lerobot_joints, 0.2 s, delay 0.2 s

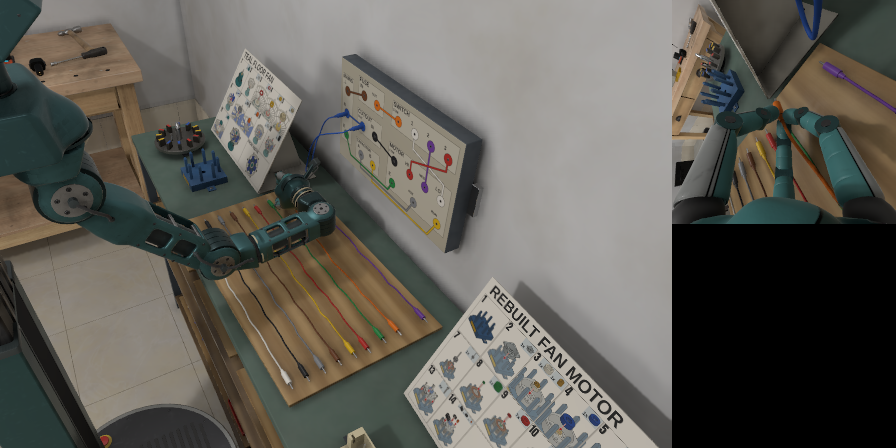R joints -3 35 60 95 -90 85, 567 257 914, 5 83 -56, 17 -56 -81, 3, tips 0 -16 152, 6 4 152, -6 3 152. Torso joints 624. Base. Camera 121 -834 1766, 38 67 -63, 88 -48 2
{"j1.pos": -3.1, "j2.pos": 34.8, "j3.pos": 60.2, "j4.pos": 95.3, "j5.pos": -90.4, "j6.pos": 85.2, "grip.pos": 2, "thumb_x.pos": 0.0, "thumb_y.pos": -15.8, "thumb_z.pos": 152.3, "index_x.pos": 6.1, "index_y.pos": 3.5, "index_z.pos": 151.8, "middle_x.pos": -5.7, "middle_y.pos": 3.3, "middle_z.pos": 151.6, "t1.pos": 623.8, "forward.pos": 0.0, "left.pos": 0.0, "turn_left.pos": 0.0}

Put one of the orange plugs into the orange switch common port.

{"j1.pos": -2.7, "j2.pos": 33.9, "j3.pos": 63.5, "j4.pos": 95.4, "j5.pos": -90.0, "j6.pos": 87.6, "grip.pos": 0, "thumb_x.pos": 0.0, "thumb_y.pos": -5.8, "thumb_z.pos": 147.2, "index_x.pos": -6.9, "index_y.pos": -3.3, "index_z.pos": 143.6, "middle_x.pos": 7.4, "middle_y.pos": -3.6, "middle_z.pos": 143.4, "t1.pos": 623.9, "forward.pos": 0.0, "left.pos": 0.0, "turn_left.pos": 0.0}
